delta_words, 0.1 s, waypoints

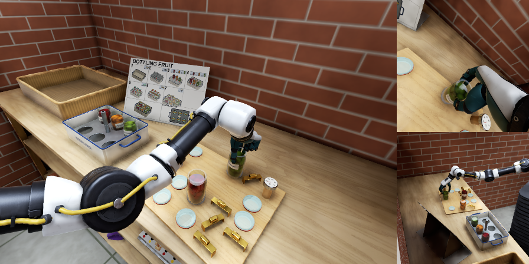R 152 426 498, 1 100 0, 56 0 83, 49, tips 15 15 124, 24 79 125, 6 78 125, -10 40 62, -21 40 56. Base. Camera 525, 2 56 83, 100 -4 0

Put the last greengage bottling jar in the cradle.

R right 0 tipaway 0 close 15t502523495i499486498m500488497r500500497l501500498 B500500500
